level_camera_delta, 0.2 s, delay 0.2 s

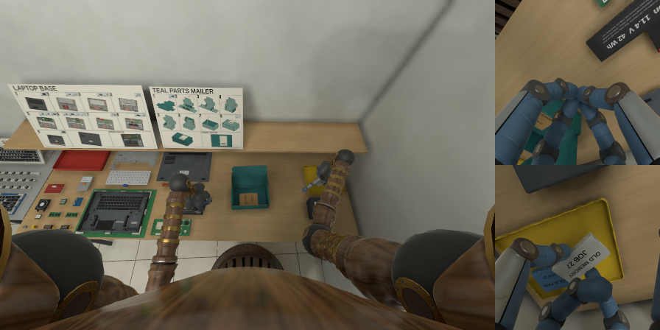R 449 1010 474, 1 100 7, -47 -6 88, 35, tips 0 -26 179, 141 0 162, 0 29 182, 26 0 114. L -230 960 315, 14 99 4, -99 14 -4, 0, tips 0 11 178, 15 2 178, 1 -8 177, -14 2 178. Base. Head 0 60. Camera 1109, 0 87 50, 100 0 0

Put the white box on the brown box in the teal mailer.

R419491479500485501485t500505498i502500498m500492497r500500500 L500500500500500500501t500498499i496500498m500502499r503500498 B500500500 E499500
